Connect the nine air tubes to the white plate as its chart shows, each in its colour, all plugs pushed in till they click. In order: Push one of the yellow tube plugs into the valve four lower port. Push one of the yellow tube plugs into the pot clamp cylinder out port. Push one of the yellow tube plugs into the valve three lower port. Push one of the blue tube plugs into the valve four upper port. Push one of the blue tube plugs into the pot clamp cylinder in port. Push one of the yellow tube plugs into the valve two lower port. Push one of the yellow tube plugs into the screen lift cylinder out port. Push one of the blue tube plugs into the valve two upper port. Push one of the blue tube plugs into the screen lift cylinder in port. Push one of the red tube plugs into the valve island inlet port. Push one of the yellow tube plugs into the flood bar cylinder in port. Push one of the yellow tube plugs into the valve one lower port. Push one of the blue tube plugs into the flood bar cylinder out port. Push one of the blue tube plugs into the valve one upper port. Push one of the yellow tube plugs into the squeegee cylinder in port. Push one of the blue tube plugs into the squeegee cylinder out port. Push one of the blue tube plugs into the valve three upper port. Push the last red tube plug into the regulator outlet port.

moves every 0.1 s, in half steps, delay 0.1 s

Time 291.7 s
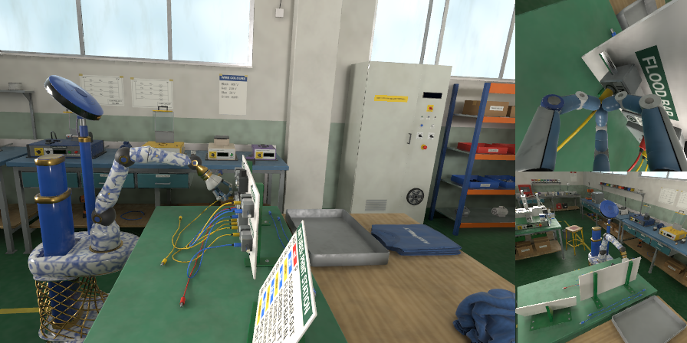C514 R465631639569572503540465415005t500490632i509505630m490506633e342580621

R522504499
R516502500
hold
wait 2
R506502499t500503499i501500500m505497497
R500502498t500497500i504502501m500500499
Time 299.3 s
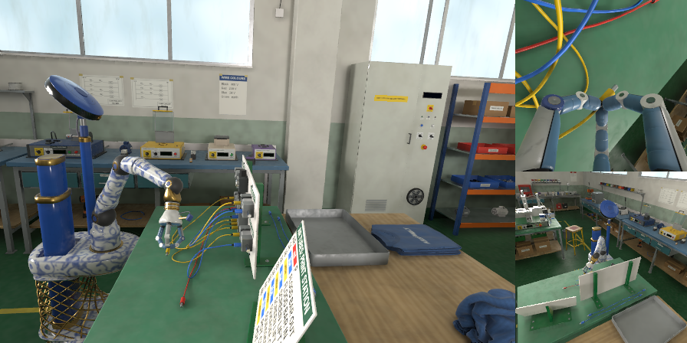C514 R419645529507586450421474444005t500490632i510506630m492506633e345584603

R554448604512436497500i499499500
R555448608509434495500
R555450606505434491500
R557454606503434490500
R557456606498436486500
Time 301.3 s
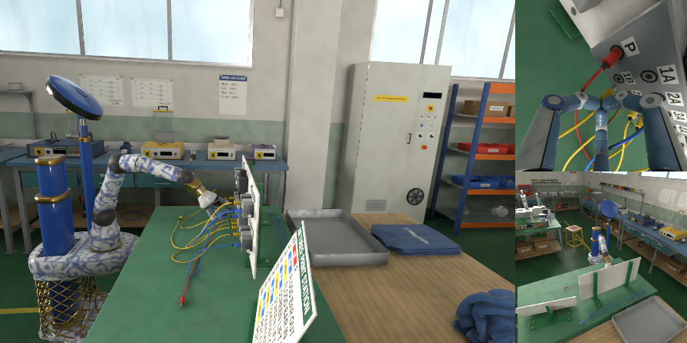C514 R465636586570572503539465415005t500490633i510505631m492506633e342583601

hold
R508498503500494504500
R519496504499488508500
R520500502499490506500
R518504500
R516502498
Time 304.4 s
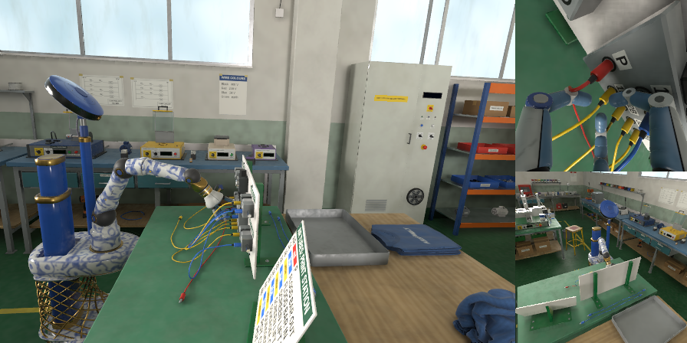C514 R472636587567574507546466418029t500477632i518511632m480511632e350588599

R500498500t500500501m499501501
Rt500501501i503502502
R500500500i502502502m500500501
Rt500502500m500500501
Rm501500501
Ri501501501e505500507
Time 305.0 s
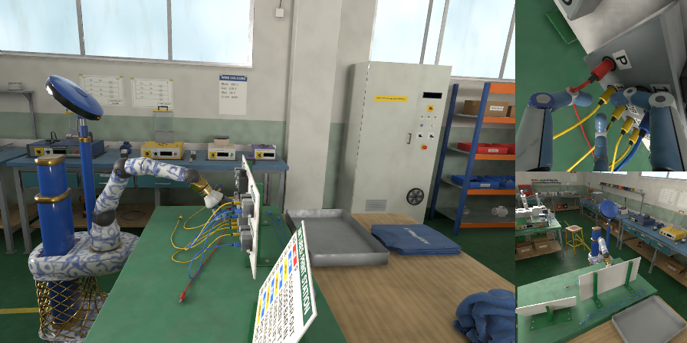C514 R471636587567574506545466418029t500478633i520511633m480511633e349588599

Rt500501500
R490494499496494502500m501500500e495492513
R471484497488488503500i500500501e483486512
R457478495484482504500i499499499m501500500e471482507
R453476495483480506500i498499499e468482506
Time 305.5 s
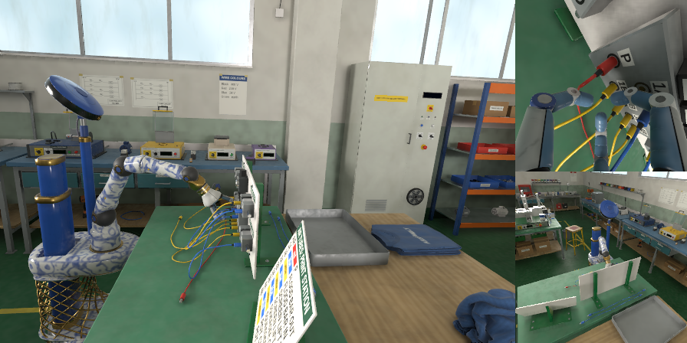C514 R467634586566575506551462422028t500479633i520512634m481511633e348586601

R441480511473466509500
R421486531459450513500
R407490547453438515500
R402492554450432516500
R398494556452426518500
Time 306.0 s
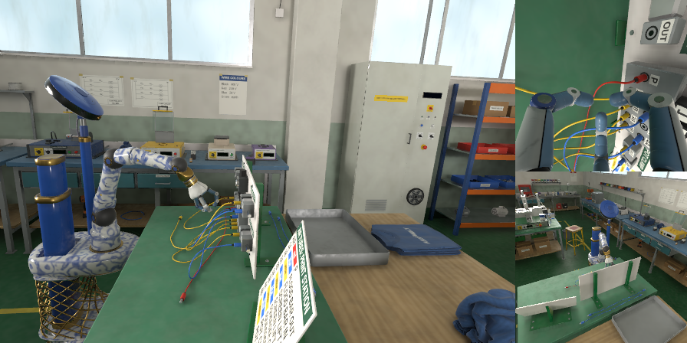C514 R450630592558581506575449458026t500479633i518511633m482511633e335579607

R400496558454424519500
R402496558458424519500
R400496558460422519500
R398496558462420521500
R400496558466420522500
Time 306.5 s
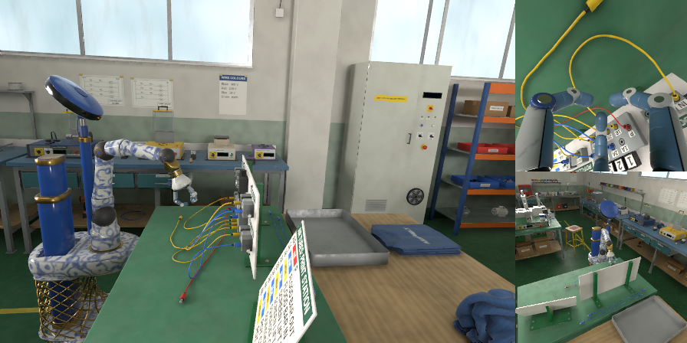C514 R423629607543590504583459537026t500479633i518511633m482511633e317573622

R400494558470418522500
R400494558472416521500
R400496556476416521500
R400496558478416521500e446510535
R400496558482414522500e445512529
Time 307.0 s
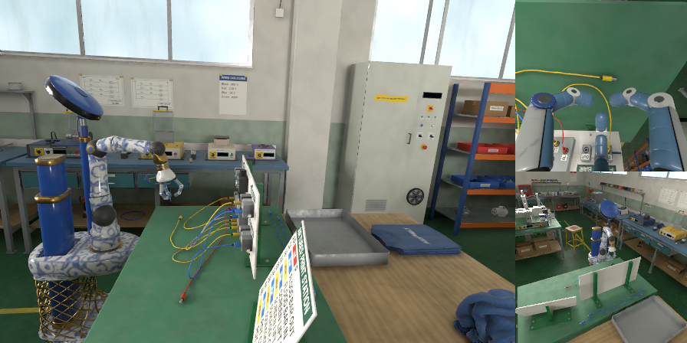C514 R393628623523597502529491595026t500479633i518511633m482511633e300574635

R398498558484412522500e443512513
R401506548488416521500e440510487
R398516542490418521500e440510467
R410526525494432519500e446512468
R428534506498452514500
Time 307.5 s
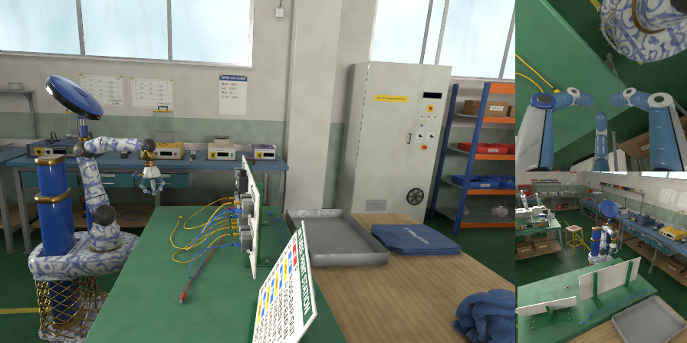C514 R366630636505600500455502589026t500479633i518511633m482511633e283577636

R457528497499474510500
hold
R498502500500498502500
hold
hold
R500492500e500494500
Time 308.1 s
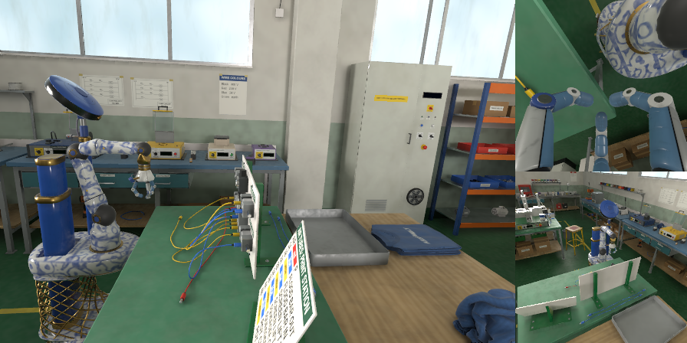C514 R358634636500600500440500580026t500479633i518511633m482511633e277579634

R500478500e500478502
R500462500e500462500
R500452500e500456500
R500452500e500458500
R500458500e500458500
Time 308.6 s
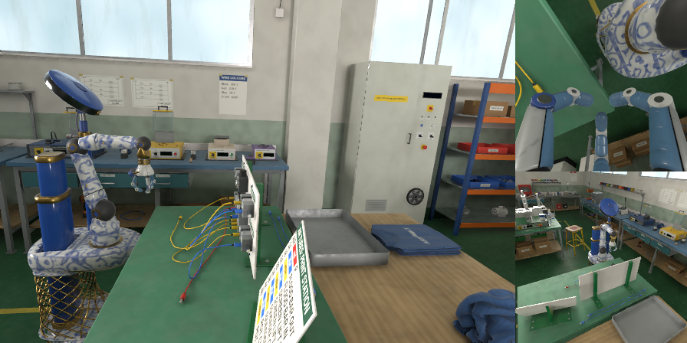C514 R358626636500600500440500580026t500479633i518511633m482511633e277573634

R500472500e500462500
R500488500
hold
hold
hold
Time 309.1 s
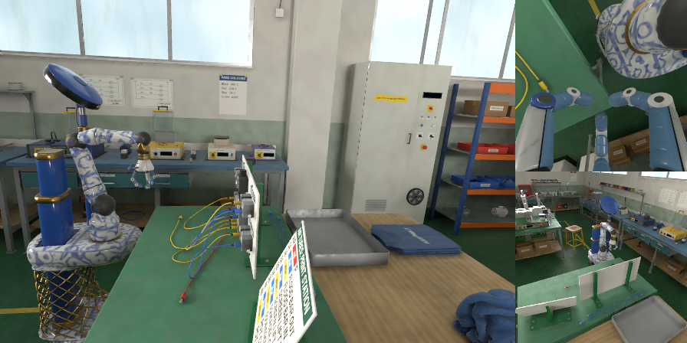C514 R358621636500600500440500580026t500479633i518511633m482511633e277566634

hold
B500501500
B500507500
B499515501
B498524501
R500498500 B497532501
B497539501
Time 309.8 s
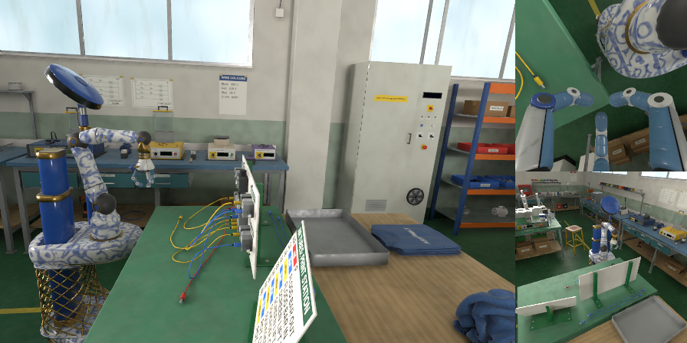C514 R357621640500600500440500580026t500479633i518511633m482511633e276566640

B497543502
B497544502
R500500500 B497544502
B497542501
B498537501
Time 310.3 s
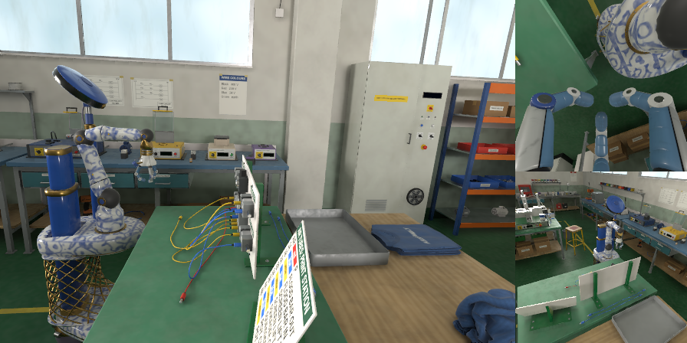C514 R353621664500600500440500580026t500479633i518511633m482511633e271566661

B498530501
B498522501
B499513501
B500505499
B500503495
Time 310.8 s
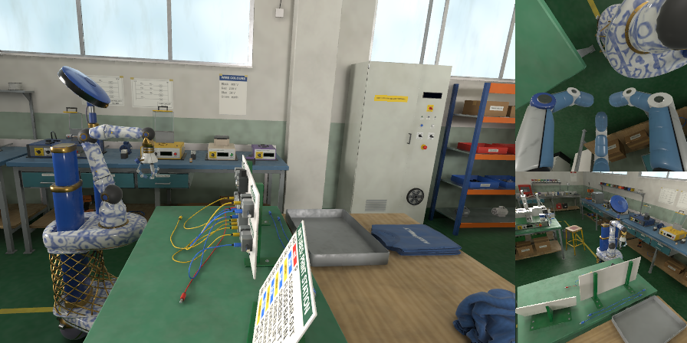C514 R350621678500600500440500580026t500479633i518511633m482511633e269566675

B500506488
B500510481
B500512474
B501515469
B501519462
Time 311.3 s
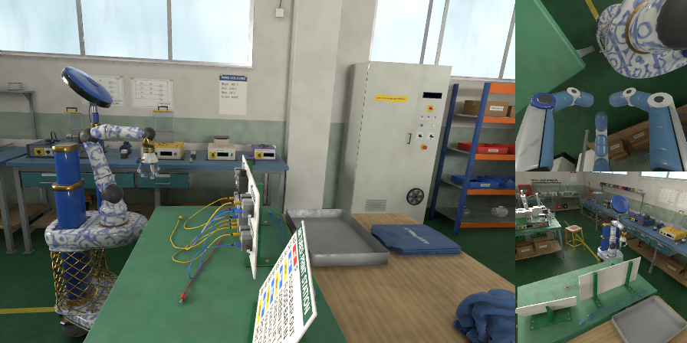C514 R350621679500600500444500583026t500479633i518511633m482511633e269566680

B501522455
B501524450
B501527444
B502531439
B502533435
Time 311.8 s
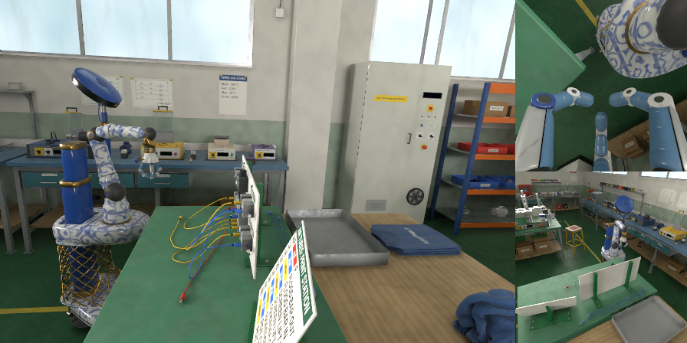C514 R351621679500600500459500591026t500479633i518511633m482511633e271566695

B502535430
B502536426
B503538423
B503539421
B503540418
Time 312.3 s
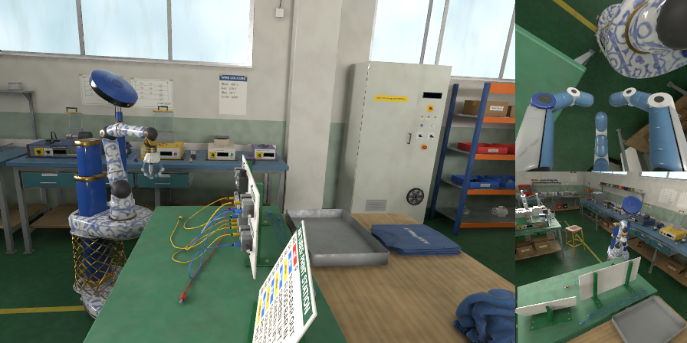C514 R353621680500600500484500599026t500479633i518511633m482511633e280566716

B503542416
B503542415
B503543413
B504542414
B504543413
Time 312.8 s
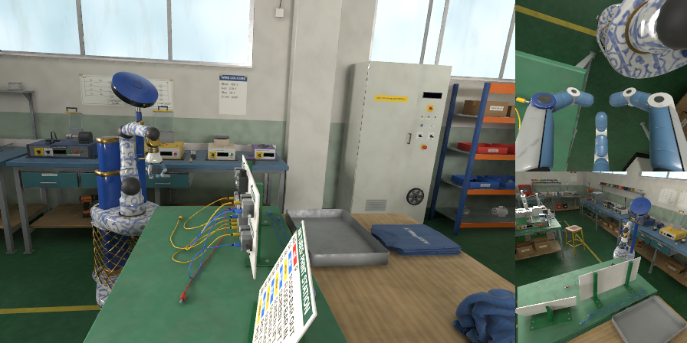C514 R355621681500600500515500599026t500479633i518511633m482511633e297566737

B503542416
B503541416
B503540418
B503540420
B502538424
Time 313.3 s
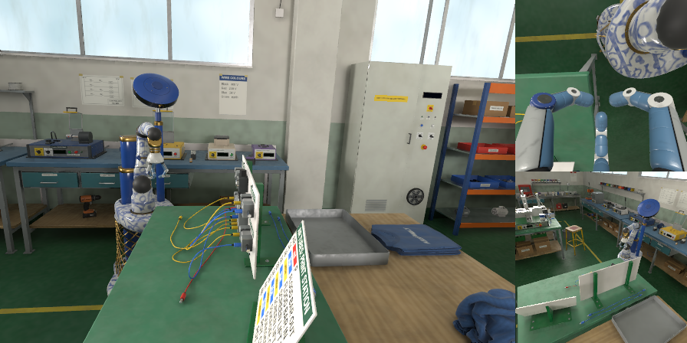C514 R358621680500600500545500589026t500479633i518511633m482511633e320566752

B502536428
B502534431
B502532436
B502529441
B502527445
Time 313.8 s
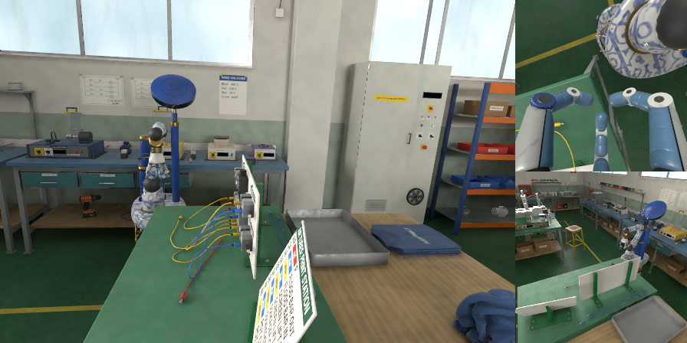C514 R360621679500600500567500574026t500479633i518511633m482511633e342566759

B501524451
B500521457
B500519463
B501516469
B501512476
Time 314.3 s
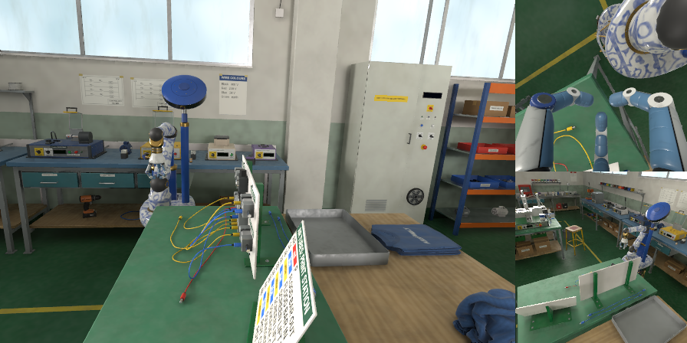C514 R361621679500600500579500561026t500479633i518511633m482511633e357566760

B500508482
B500505489
hold
B500503500
B500506501
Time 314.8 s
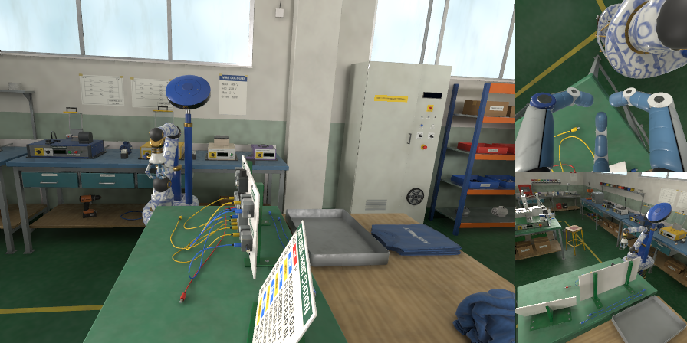C514 R362621678500600500582500557026t500479633i518511633m482511633e362566759

B500511500
B500515500
B500518500
B500522500
B500527500
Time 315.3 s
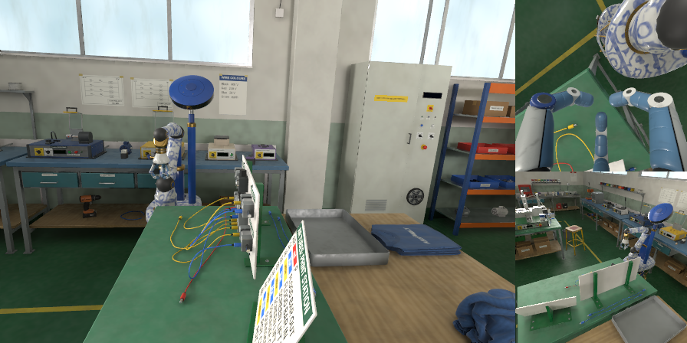C514 R368621679500600500582500557026t500479633i518511633m482511633e369566760

B500531500
B500535500
B500537500
B500541500
B500543500
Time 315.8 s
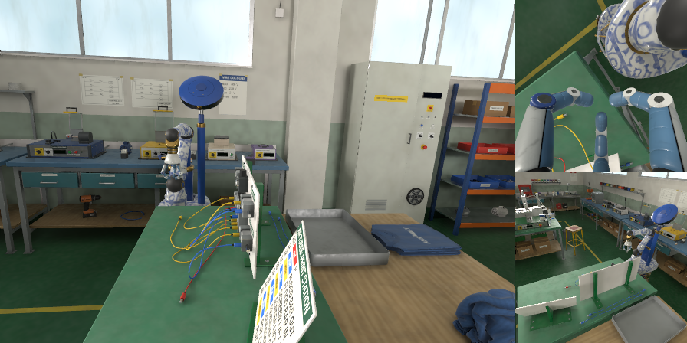C514 R385621680500600500582500557026t500479633i518511633m482511633e386566761

B500547500
B500548500
B500551500
B500552500
B500554500
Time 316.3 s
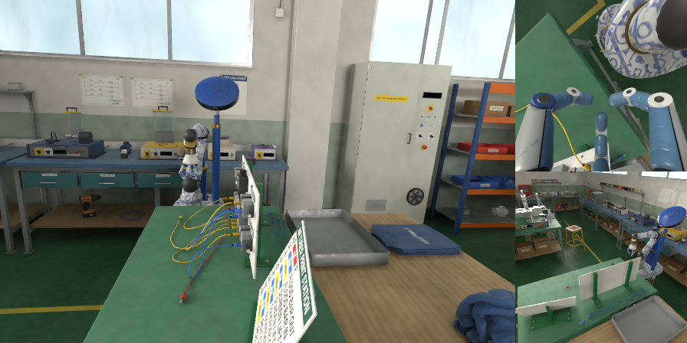C514 R410621682500600500582500557026t500479633i518511633m482511633e410566763

B500555500
B500555499
B500556499
B500555500
B500556500
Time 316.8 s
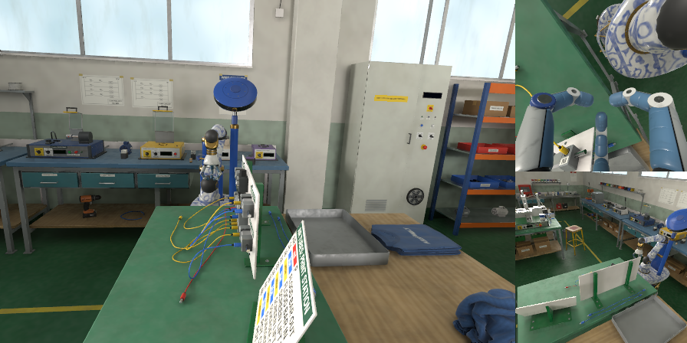C514 R439621685500600500582500557026t500479633i518511633m482511633e439566766

B500556500
B500554500
B500552500
B500551500
B500549500
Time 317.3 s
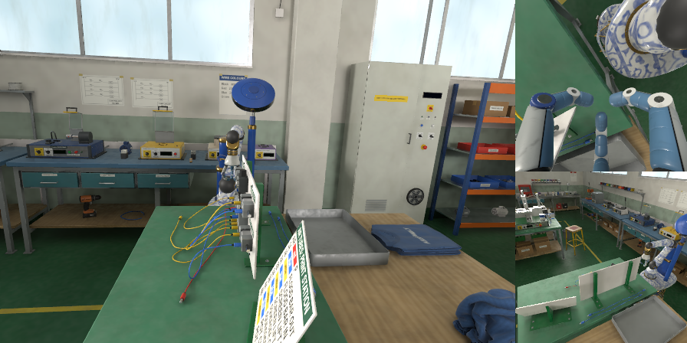C514 R467621687500600500583500557026t500479633i518511633m482511633e469566768

B500546500
B500545500
B500542500
B500539500
B500536500
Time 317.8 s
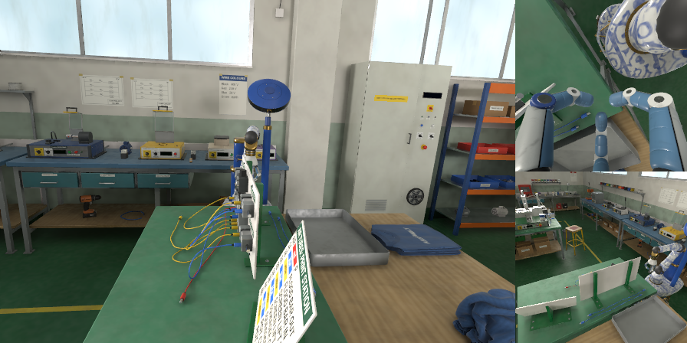C514 R492621689500600500582500557026t500479633i518511633m482511633e493566770

B500532500
B500528500
B500524500
B500520500
B500516500
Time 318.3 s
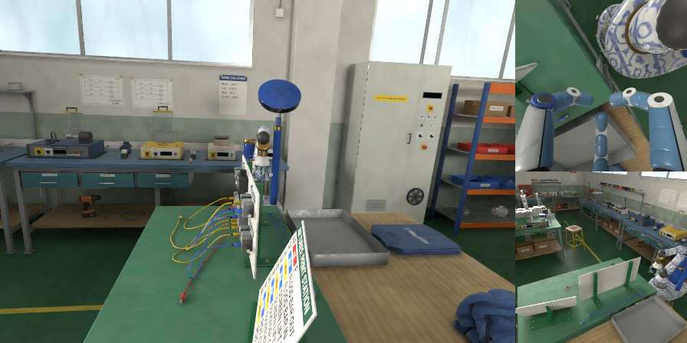C514 R509621690500600500582500557026t500479633i518511633m482511633e509566772

B500512500
B500508500
hold
hold
hold
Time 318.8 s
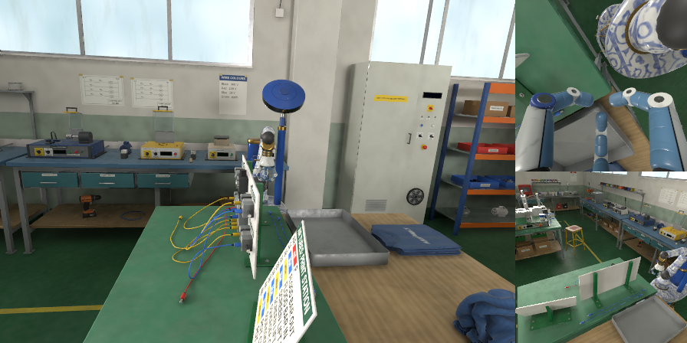C514 R514621691500600500582500557026t500479633i518511633m482511633e515566772

hold
hold
R505518475510500501500
R510538448520498502500
R513556420529498503500
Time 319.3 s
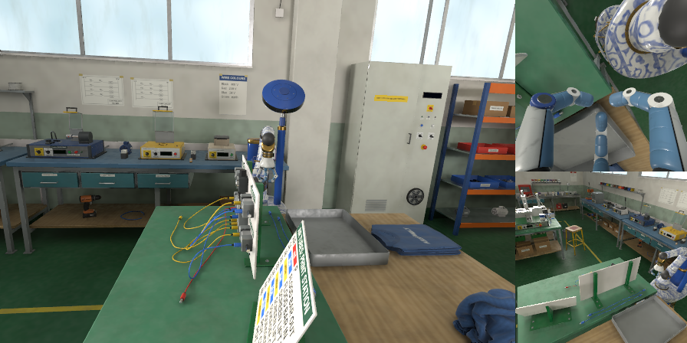C514 R515624688499600505582498557026t500479633i518511633m482511633e514564769

R516564410535498504500
R519570403539496504500
R519570405539496504500
R518566409537498504500
R516564414535498504500
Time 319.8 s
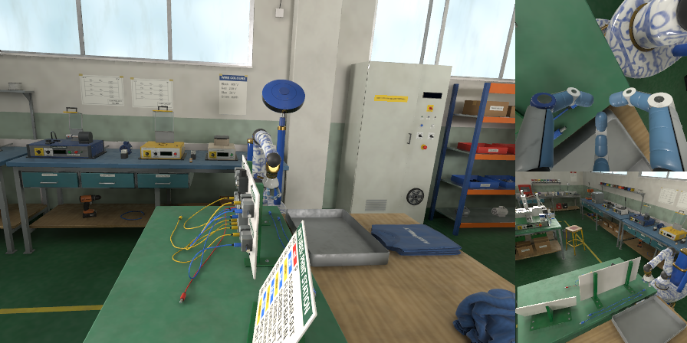C514 R519639667496594535581483556026t500479633i518511633m482511633e503561723

R514554428529498503500
R510542448520498502500
R506526469512498501500
R504514481506500501500
hold
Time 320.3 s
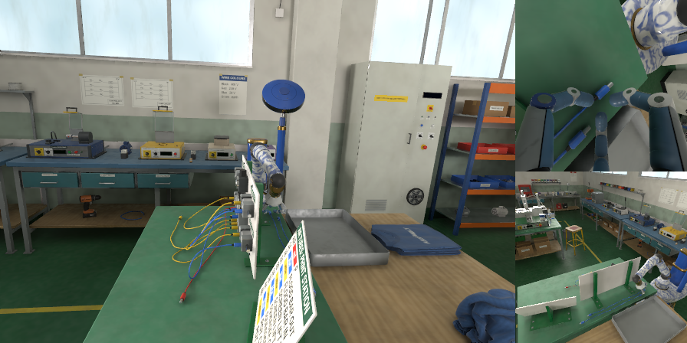C514 R522651651493582557581471552026t500479633i518511633m482511633e501577690

hold
hold
R500500500
R500502502
R497514512
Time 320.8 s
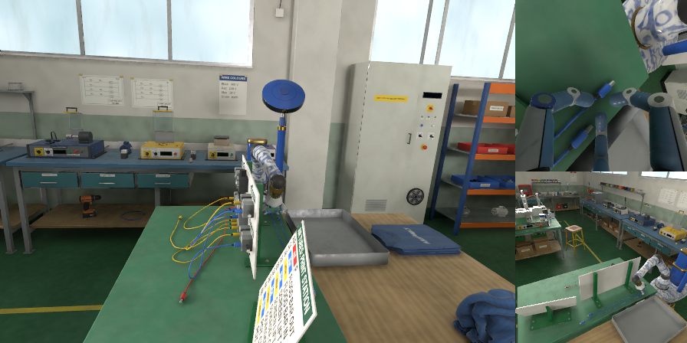C514 R522652650493582557581472551026t500479633i518511633m482511633e501578689

R497528523i499499499m501499499
R498530520
R501526510i499499500
R500514502
R500508502
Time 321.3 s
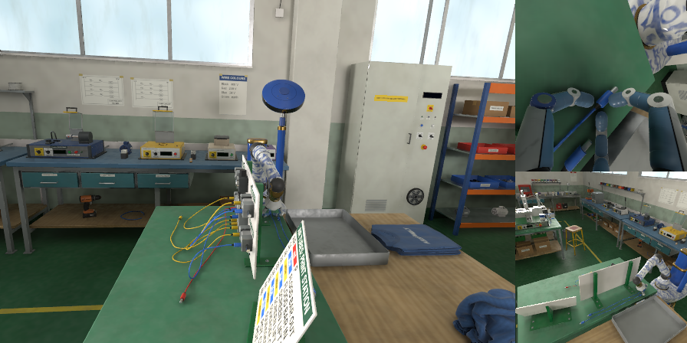C514 R522657654492582557581472551024t500480632i517510633m483511632e500577690

Rm499499501
hold
Rt500502501i497498500m501498501
Rt500505501i495497500m503497501
hold
Rt500505500i495497500m504496500
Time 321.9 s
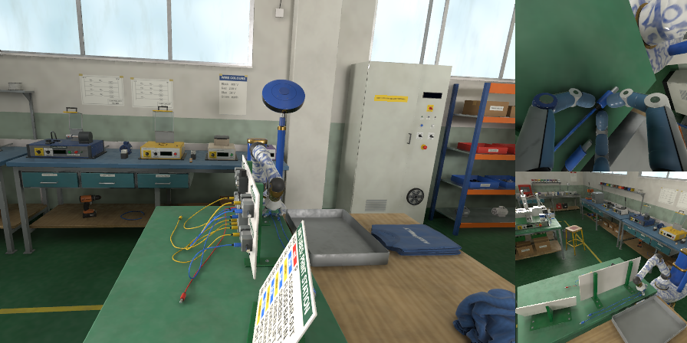C514 R522657654493582556581473551019t500483633i514508633m485510633e500576690

Rt500504500i499500500m504496500
Rt500504500m504496500
Rt500504500m504497500
Rt500500499m500499500
Rt500502498i496498498m503497497
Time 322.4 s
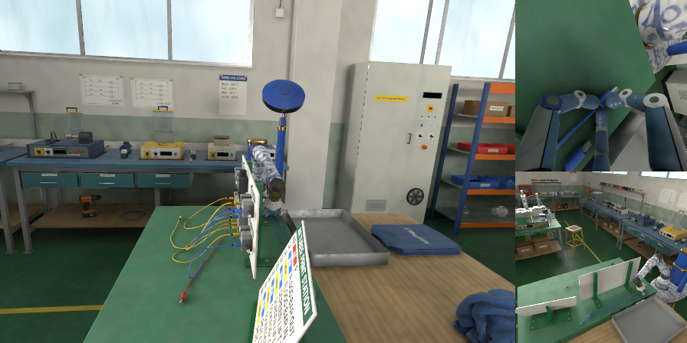C514 R522658654493582557581472551012t500488633i514508633m490507634e500577690

Rt500503497i494497497m504496496
hold
hold
R500484504500502500500i496498499
R503458508498504500500
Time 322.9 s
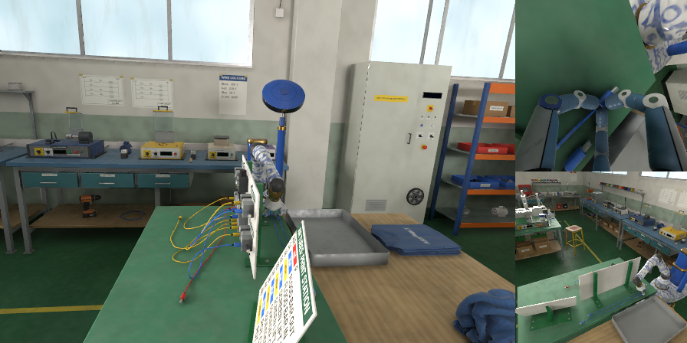C514 R522657654493582557581472551010t500488633i512507631m490507633e500577690

R506428517494508501500t500503499i497498499m504497498
R509408525492514501500t500502499i499499499m503498498
R512398531490518499500i499499500
R512396531490522499500t500503499m503497498
R510394531488534501500
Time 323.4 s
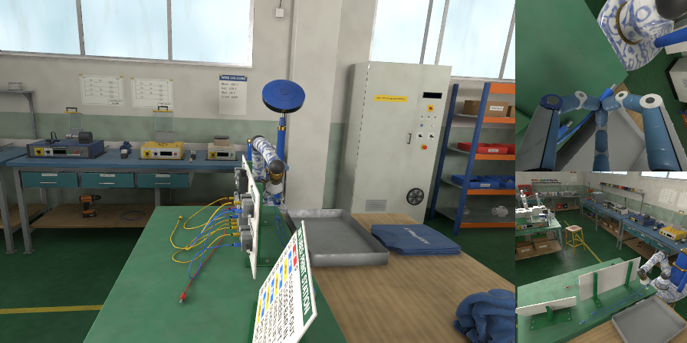C514 R524636660499586551587475543006t500489632i509505630m491506632e501568703

R507396527484546502500i499499500
R505400524482556500500m504497497
R502410520484562498500t500503498
R500420516487564495500
R500428514491566493500
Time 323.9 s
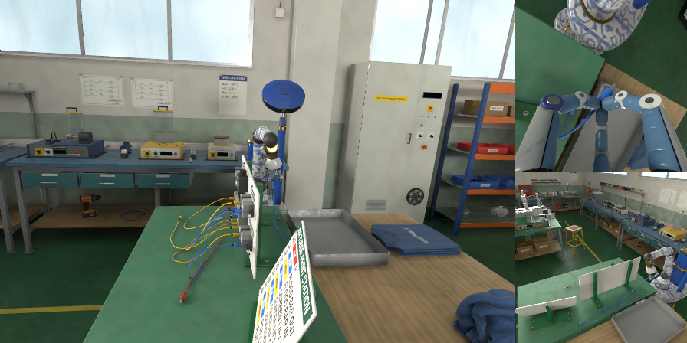C514 R526610666519593532598479502005t500490633i509505631m491506633e503561724

R497434512493566491500
R497436510495566489500
R497440508498566484500i499500500m503497498
R497442508502564480500
R497442510503562477500
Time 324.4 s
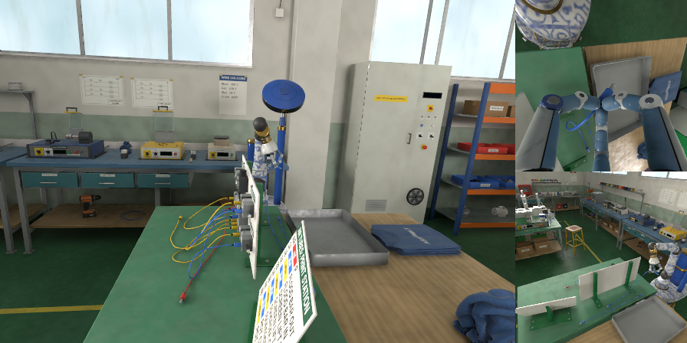C514 R526592668542591508578469446005t500490633i509505631m491506633e505559739

R497438508505560475500m504497497
R497430508507560471500
R495426511506558469500
R495418513506554467500
R497410512506550465500
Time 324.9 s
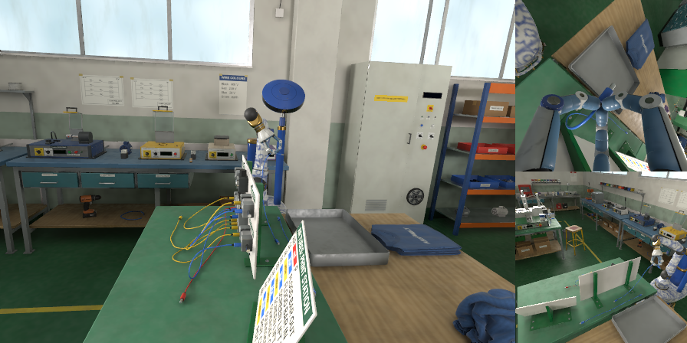C514 R526574670561578484529459414005t500490633i509505631m492506633e509560750

R497404510504544463500
R499404510500536468500e513502509
R499420508497524476500
R501440506496514484500
R498446504494510487500
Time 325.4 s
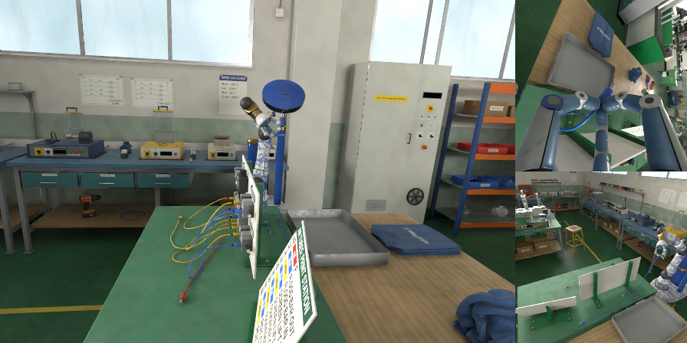C514 R526550672570561463489458410005t500490632i509505631m492506633e512560753

R495436505492512485500
R489418505488514479500
R482404504483516474500
R472402501478516468500
R461404496474516465500
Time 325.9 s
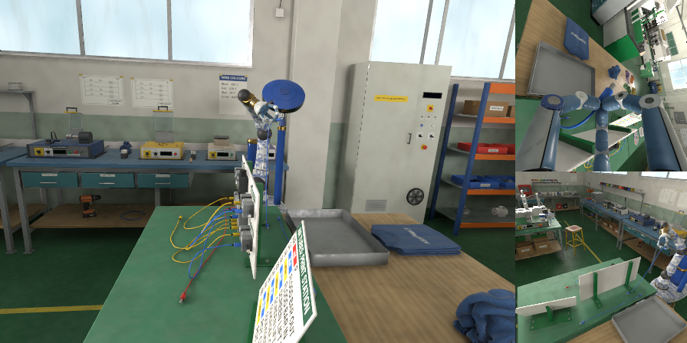C514 R523528673574543448469453417005t500490632i509505631m492506633e510560752

R451412494472514463500
R444422488469510461500
R440430485467510460500
R440434483467508462500
R448444486472506467500
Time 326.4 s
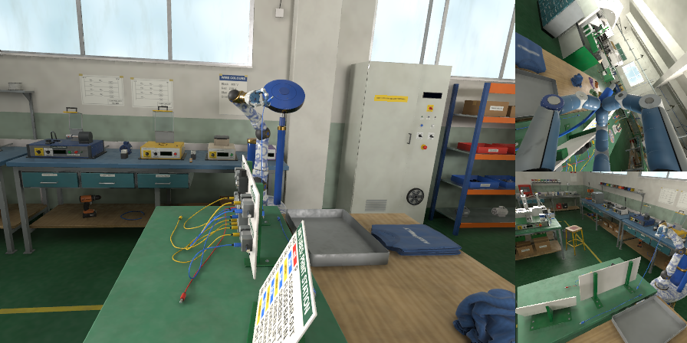C514 R509506671575502434444449435005t500490632i509505631m492506633e507560751

R458458487479506472500
R477476493486504484500
R492492497
hold
Rt500502499m503497498
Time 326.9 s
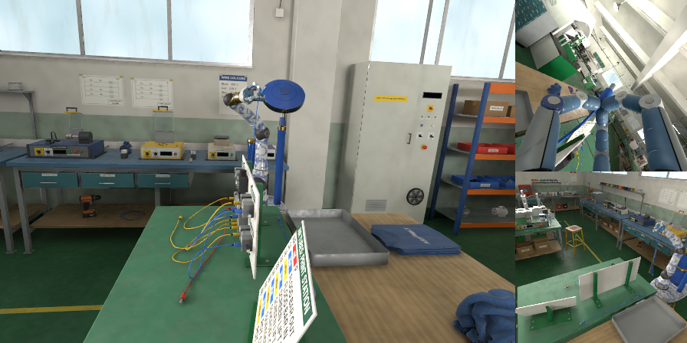C514 R502497669572482433435451443005t500490632i509505631m492506633e506560751

hold
hold
hold
hold
hold
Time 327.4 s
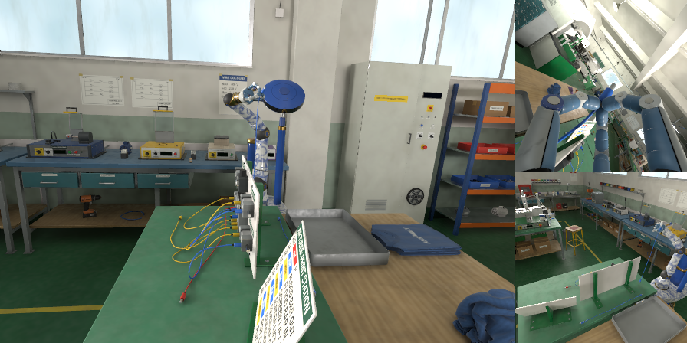C514 R502497669572482433434451443005t500490633i509505631m492506633e506560751

hold
hold
hold
hold
hold
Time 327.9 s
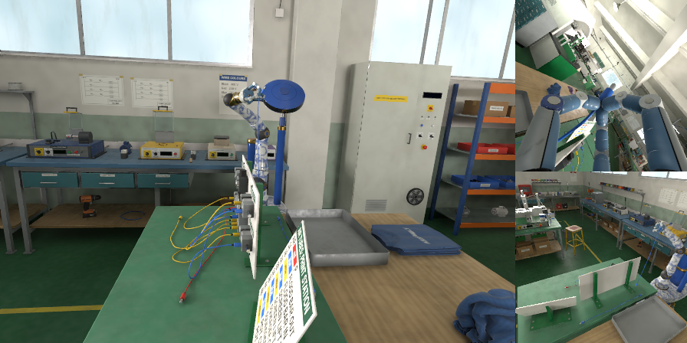C514 R502497669572482433434450443005t500490633i509505631m492506633e506560751

hold
hold
hold
hold
hold
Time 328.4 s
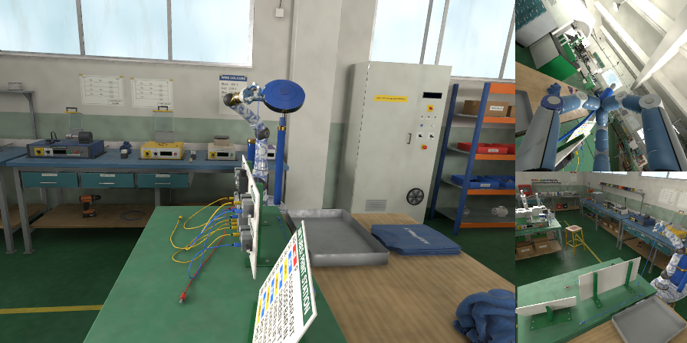C514 R502497669572482433434450443005t500490633i509505631m492506633e506560751

hold
hold
hold
hold
hold
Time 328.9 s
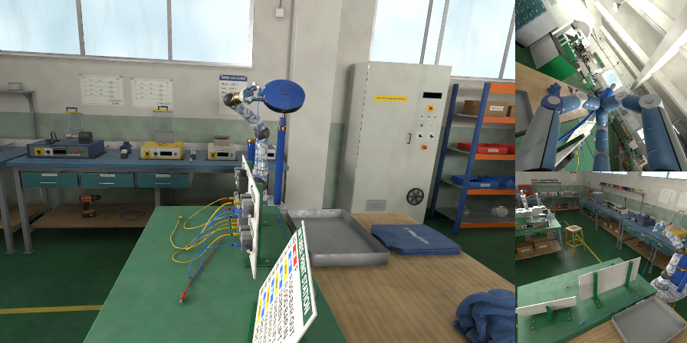C514 R502497669572482433434450443005t500490633i509505631m492506633e506560751

hold
hold
hold
hold
hold
